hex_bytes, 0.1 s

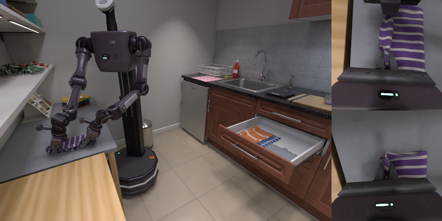R -651 559 758, -41 91 -1, -38 -16 91, 14. L -507 554 815, -60 78 -16, -38 -10 92, 11. Base. Camera 1356, -1 39 92, 100 2 0

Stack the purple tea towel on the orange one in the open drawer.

7FE80B8047E48097F8ED7800800800800800800F34800800800
